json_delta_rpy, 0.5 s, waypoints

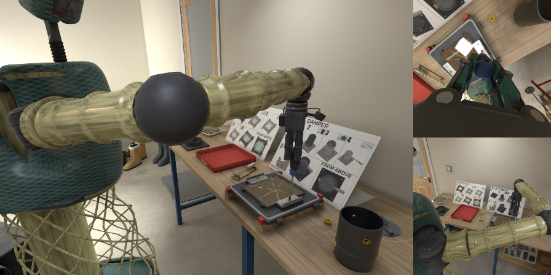R 830 -196 248, 0 0 -100, -46 -89 0, 31. Base. Camera 522 -894 568, 3 94 -33, 100 -5 -6

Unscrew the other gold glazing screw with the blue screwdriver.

{"arm": {"position": {"x": -0.3, "y": -0.6, "z": -2.4}, "rotation": {"roll": 0.1, "pitch": 0.2, "yaw": 60.6}, "grip": 0.19}, "base": {"forward": -0.2, "left": 0.0, "turn_left": 0.0}}
